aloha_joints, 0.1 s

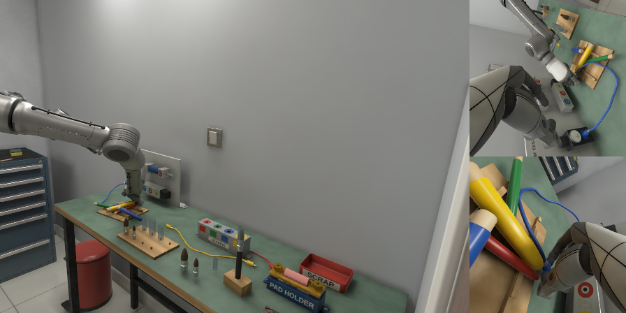R joints 65 48 -106 85 -2 3 41, 669 -122 18, 44 3 -90, 1 100 3, 2, tips 17 37 122, 19 62 123, 7 49 68, -11 47 60. L joints 68 63 -85 133 23 -41 13, 583 79 244, 64 3 -77, -4 100 0, 13, tips 16 -29 122, 18 -71 123, 7 -47 80, -10 -44 71. Torso joints 809. Base. Camera -74 -1258 567, 78 58 -22, 61 -79 6
[1.181, 1.091, -1.492, 2.316, 0.394, -0.720, 0.228, 0.13, 0.016, -0.029, 0.122, 0.018, -0.071, 0.123, 0.007, -0.047, 0.080, -0.010, -0.044, 0.071, 1.142, 0.839, -1.858, 1.479, -0.035, 0.050, 0.711, 0.02, 0.017, 0.037, 0.122, 0.019, 0.062, 0.123, 0.007, 0.049, 0.068, -0.011, 0.047, 0.060, 0.809, 0.000, 0.000, 0.000]

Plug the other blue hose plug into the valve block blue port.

[1.181, 1.091, -1.492, 2.317, 0.393, -0.720, 0.228, 0.13, 0.016, -0.030, 0.122, 0.018, -0.071, 0.123, 0.007, -0.047, 0.080, -0.010, -0.044, 0.071, 1.158, 0.850, -1.848, 1.523, -0.050, 0.003, 0.713, 0.00, 0.018, 0.052, 0.117, 0.021, 0.050, 0.118, 0.007, 0.049, 0.067, -0.011, 0.047, 0.059, 0.809, 0.000, 0.000, 0.000]
